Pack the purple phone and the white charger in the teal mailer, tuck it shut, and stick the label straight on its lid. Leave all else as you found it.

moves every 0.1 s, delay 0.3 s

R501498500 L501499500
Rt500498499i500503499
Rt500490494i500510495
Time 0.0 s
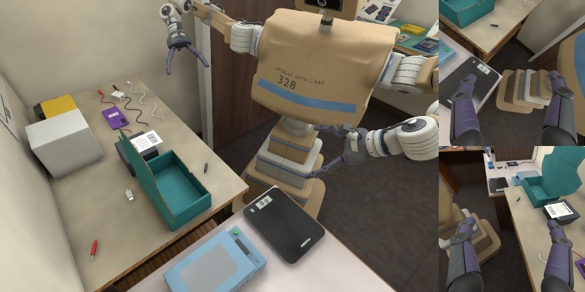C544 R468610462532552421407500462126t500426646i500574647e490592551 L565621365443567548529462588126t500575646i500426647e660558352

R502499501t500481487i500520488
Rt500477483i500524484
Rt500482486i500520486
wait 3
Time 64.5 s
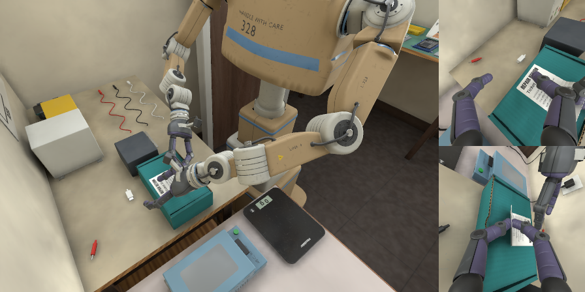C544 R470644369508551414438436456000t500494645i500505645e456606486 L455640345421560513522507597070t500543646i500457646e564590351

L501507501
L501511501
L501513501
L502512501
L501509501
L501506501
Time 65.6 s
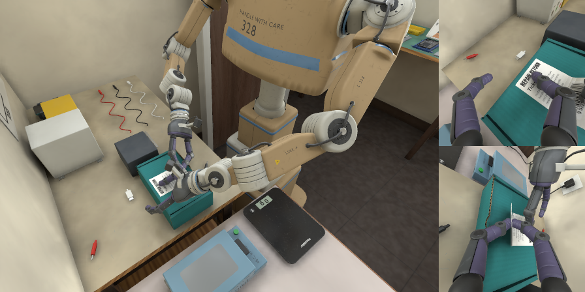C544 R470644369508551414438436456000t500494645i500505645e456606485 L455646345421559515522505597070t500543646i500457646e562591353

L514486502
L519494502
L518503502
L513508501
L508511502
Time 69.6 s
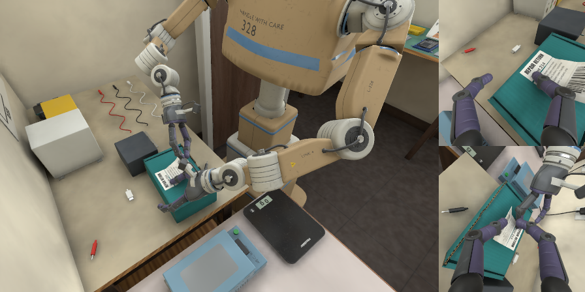C544 R473634372523570433467441427014t500484646i500515646e444590473 L463646347421559515522505597071t500545646i500457646e571595351

R504512502
R504511503 Lt500493499
R503510502
R503510502 L502503498
R503509502t500501500 L502500499t500496500
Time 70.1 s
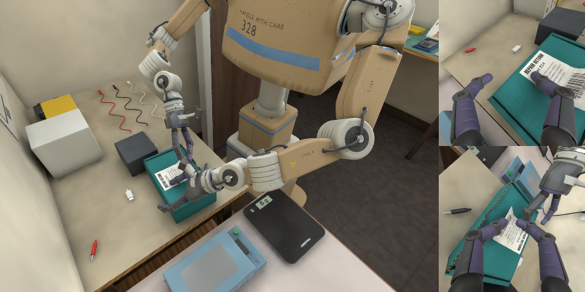C544 R474639373524570433467441426014t500484646i500515646e446592474 L463646346421559515522505597069t500542646i500457646e571595351

R502507502 L502495500
R502505502t500502499 L503488502t500498500
L506485506498502500500t500502500
R501500501t500502499 L511489512499504500500t500505500
R501499501 L512496514500504500500t500506500
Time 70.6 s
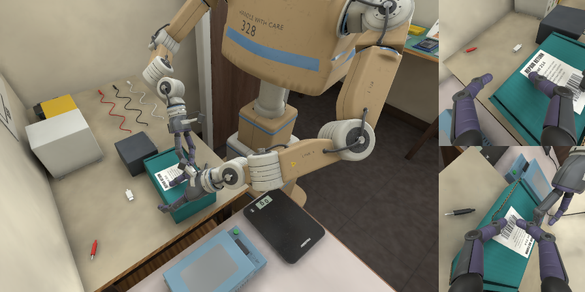C544 R475644374523570433467441426015t500483647i500515646e448595475 L463645346421560514521506597064t500537646i500457646e572595350

L510502513500503500500
Rt500501500 L507507509500502500500
L504511505
L502511502
L501508502
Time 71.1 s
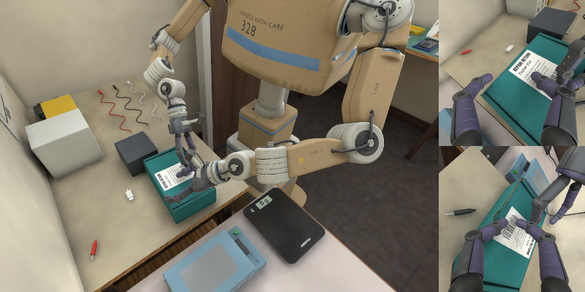C544 R476645374523570433467441427013t500485646i500515646e448595476 L468643351422560517526507596070t500543646i500457646e577596350

L501505501
Lt500500501
hold
hold
Rt500500501 L501501501498500500500
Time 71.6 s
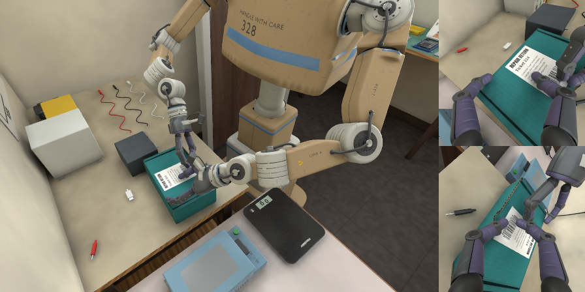C544 R476645374523570433467441427013t500485646i500515646e448595476 L468646352422559518527506596070t500543645i500457646e577597351

L501497501
L503492502
Rt500499500 L507487503
L515489505e514499494
L520494507
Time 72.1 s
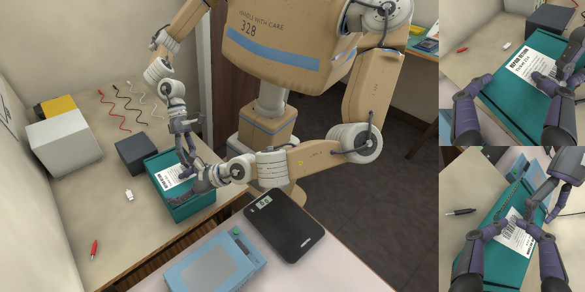C544 R476645374523570433467441426013t500485647i500515646e448595476 L468646352422560518527506596070t500543646i500457646e577597351

Rt500500499 L519501507
L515506506
L508510504
L503511502
L500508502
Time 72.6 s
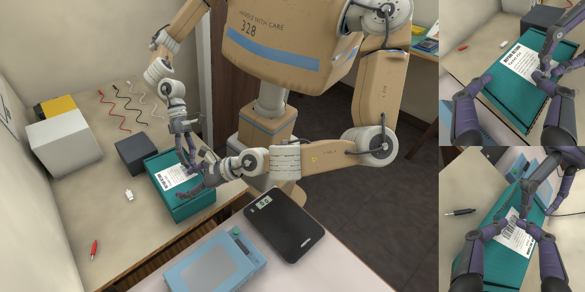C544 R476645374523570433467441427013t500485646i500515646e448595476 L476644355422560517527507596070t500544646i500457646e585598349

R500498501 L501507501
R500495501
R500492501
R500488503t500501500
R500483506
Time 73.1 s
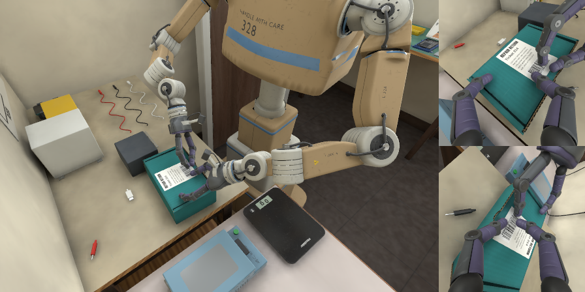C544 R476645374523570433467441427014t500484646i500515646e448595476 L477646355421559519527506596070t500543646i500457646e587600350

R498477511t500506498 L501505501497499499500
R496473516t500505497i500504500 Lt500496500
R493472523t500507496 Lt500492500
R490478530t500497499i500506500 L501504501
R488480535t500491500i500508500 Lt500494500
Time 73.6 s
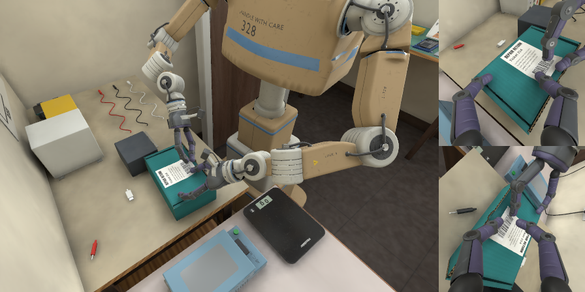C544 R475639376523570432467440427019t500480648i500515646e446594477 L477647355422559519527504596074t500548646i500457646e587600350

R487481538t500493501i500506500
R487483539501499500500t500489500i500511500 Lt500494500
R487484536t500494500i500506500
R490487529t500492500i500508500 Lt500494501
R494491520 Lt500494501
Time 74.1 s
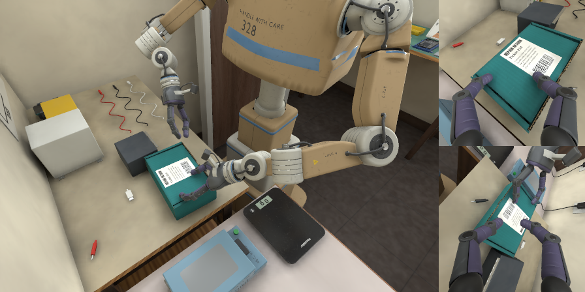C544 R469628392523570432467440427032t500475646i500524646e439590489 L477647356421559519527505596072t500546646i500457646e587600350

R497495510 Lt500493501
hold
hold
Lt500493500
hold
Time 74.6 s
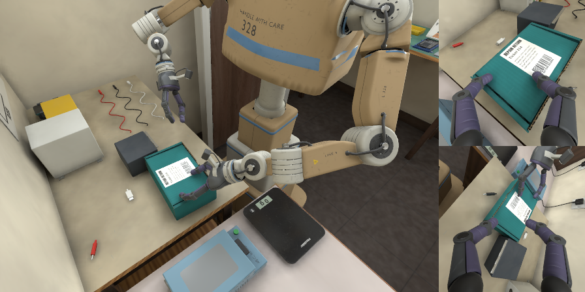C544 R465624403523570433467441426049t500467646i500532646e435585500 L477647356422559519527505596071t500545646i500457646e587600350

L500501498t500492500
L500497499
L499490501
L498484507498500500500
L496486513499501500500t500503500
L494493518t500506500
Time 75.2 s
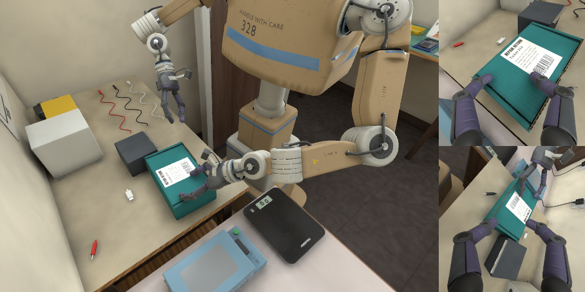C544 R464624403524571433467441426050t500466646i500533646e435585500 L477646356422560518527506596065t500539646i500457646e586600350

R501499501 L494501518
L495507514500501500500
L498511507
L500512503
L501509501
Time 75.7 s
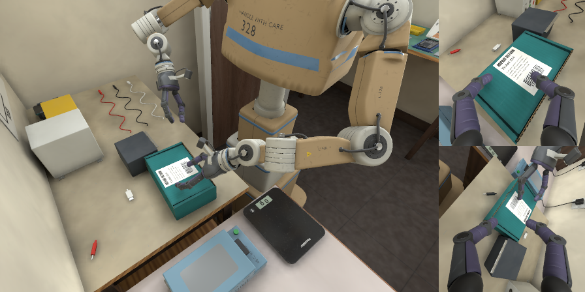C544 R465624403523570433467441426050t500466646i500533646e435585501 L474643363422560518528507596069t500543646i500457646e584600351

hold
L501502500499500500500
L502499500
L502491500
L504482498499499500500t500503500i500498500
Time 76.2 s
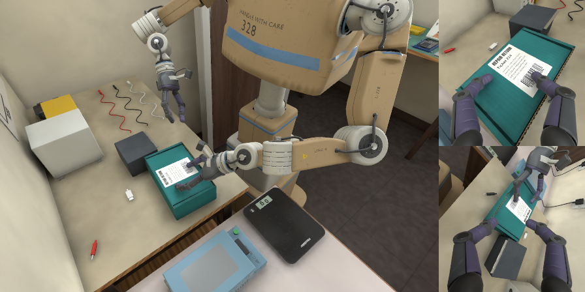C544 R465624403523570433467441426050t500466646i500533646e435585501 L473647364422559520529506596070t500543646i500457646e583602353

L509476491500497500500e508491489
L515474483502495501500t500506500i500494500
L520475475503493501500t500504500i500495500
L524476471503491501500t500505500i500495500
L524478471503491501500t500504500i500495500
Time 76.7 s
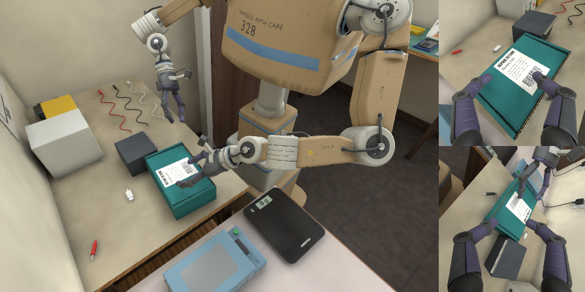C544 R465624403523570433467441426050t500466646i500533646e435585501 L475640361422560517526506596073t500546646i500456646e585600351

L522480474503492501500t500504500
L517485480503494501500i500497500
L512489486502496501500
L506494493
L502497498500499500500
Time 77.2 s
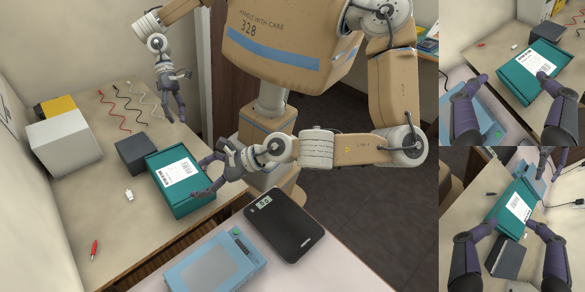C544 R465624403523570433467441426050t500466646i500533646e435585501 L487629347419557508511501599087t500553646i500448647e598596346

hold
hold
hold
hold
L501499501
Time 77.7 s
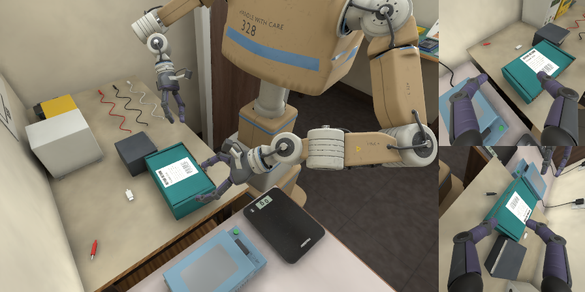C544 R465624403523571433467441426050t500466646i500533646e435585501 L489627344418557507508500600089t500553646i500448647e601594345

hold
hold
hold
hold
hold
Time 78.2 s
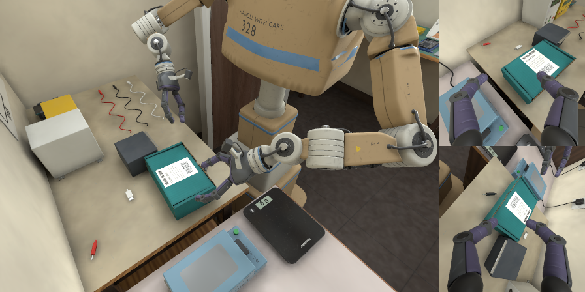C544 R465624403523571433467441426050t500466646i500533646e435585501 L489627344418557507508500600089t500553646i500448647e601594345

hold
hold
hold
hold
hold
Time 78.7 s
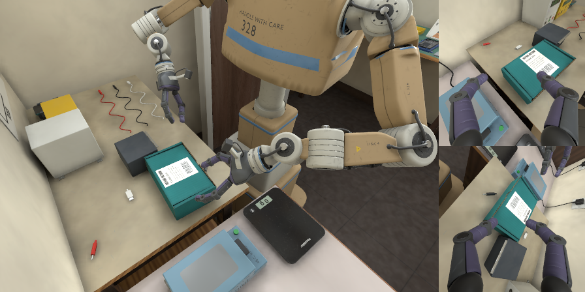C544 R465624403523571433467441426050t500466646i500533646e435585501 L489627344418557507508500600089t500553646i500448647e601594345

done
